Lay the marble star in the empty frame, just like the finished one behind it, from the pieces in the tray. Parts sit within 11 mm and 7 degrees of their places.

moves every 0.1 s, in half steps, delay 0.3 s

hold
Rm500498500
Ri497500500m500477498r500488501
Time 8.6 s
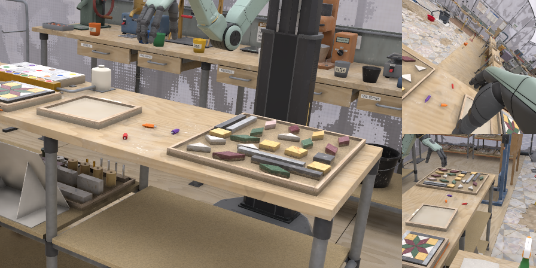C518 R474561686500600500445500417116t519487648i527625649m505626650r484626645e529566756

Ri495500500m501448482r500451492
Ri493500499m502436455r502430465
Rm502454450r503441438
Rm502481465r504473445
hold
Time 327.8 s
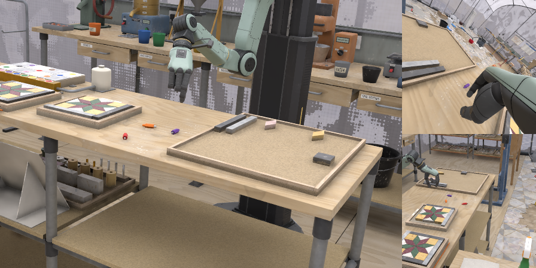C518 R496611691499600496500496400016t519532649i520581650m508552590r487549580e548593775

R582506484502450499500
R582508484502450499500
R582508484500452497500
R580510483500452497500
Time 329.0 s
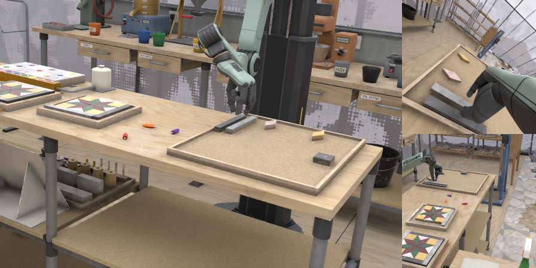C518 R543616683502600499584498445016t519532649i520581650m508552590r487549580e551591767

hold
hold
hold
R500506500496500495500
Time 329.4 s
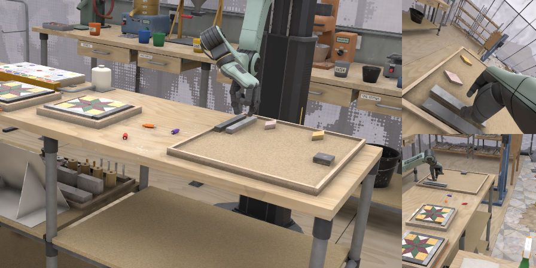C518 R546617682503600498586497450016t519532649i520581650m508552590r487549580e552591765

R500512500494500489500
R500514500493500488500
R502516499493500488500
R503518500493500488500
R502518499495500491500
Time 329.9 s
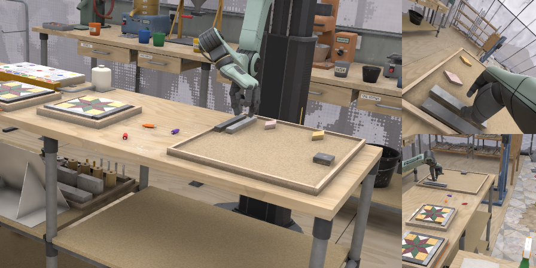C518 R546618682507600496586492450016t519532649i520581650m508552590r487549580e552592767

R503514498
R506510495
R508506497
R508502497
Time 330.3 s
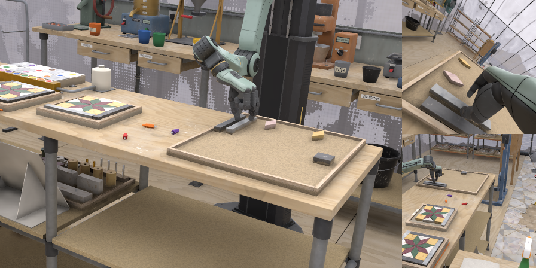C518 R547621682515599492585483450016t519532649i520581650m508552590r487549580e552592769

R508502497t500501499
Rt500502499
R502500499501500502500
R500494500504500505500t501503500
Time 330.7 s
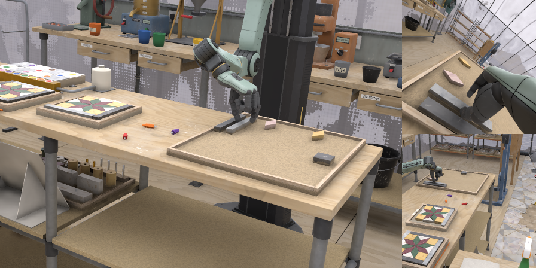C518 R548623681515598491585483451018t519530649i520581650m508552590r487549580e552592769

R500494500506500511500
R500496500508500514500t500501500
R500496500507500512500
R498498501505500509500t500499500
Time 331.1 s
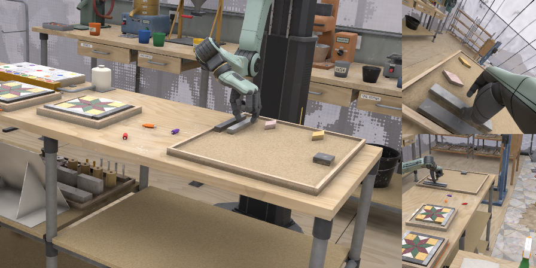C518 R548622681513599493585485450016t519531648i520581650m508552590r487549580e552592768

hold
R500500500501500502500
R500500500501500502500
hold
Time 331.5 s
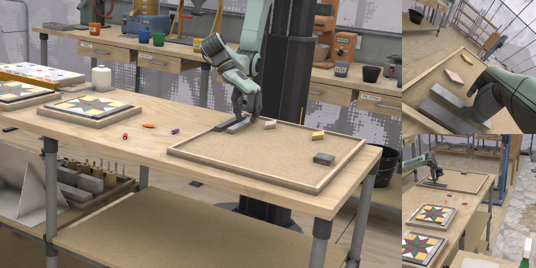C518 R548622681504600498586495450015t520532648i520581650m508552590r487549580e553592767

hold
R496510501
R494518502
R496518501
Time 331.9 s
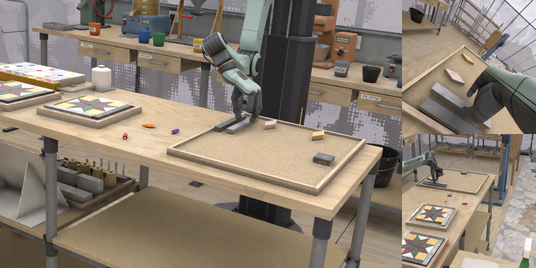C518 R548622681503600499586496450016t520532649i520581650m508552590r487549580e553592766

R498514501
hold
R500504500
hold
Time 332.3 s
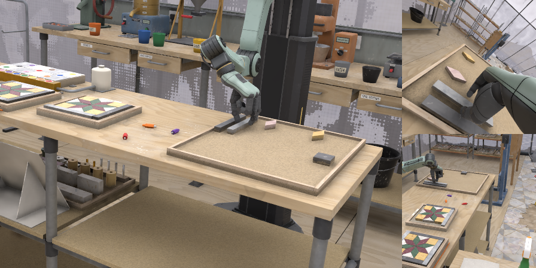C518 R547625681503600499586496450015t520533648i520581650m508552590r487549580e553592767

Rt499498501
hold
Rt500499500
hold
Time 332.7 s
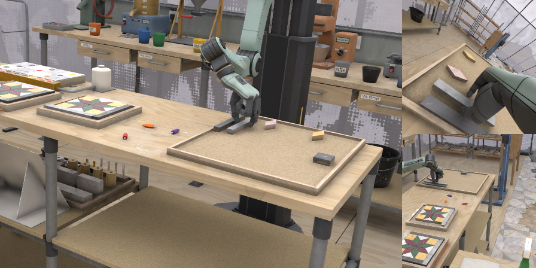C518 R547626681503600499586497450015t520533648i520581650m508552590r487549580e553592767

Rt500503500
Rt500507500i500497501
Rt500510500i501493501
Rt500500499i501490500
Rt500503499i500497499
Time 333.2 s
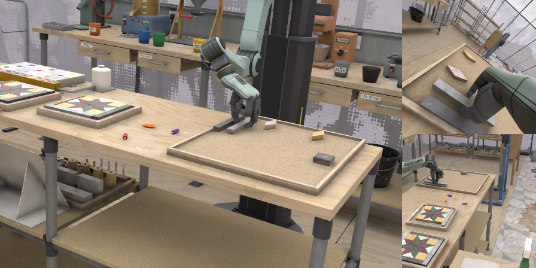C518 R547626681503600499586496450015t519533649i520581650m508552590r487549580e553592767

Rt501511496i501491496m500500498r500500498
Rt502523493i503484493m500500496r500500496
Rt503527491i504478492
Rt503525492i504478492m500500496r500500496
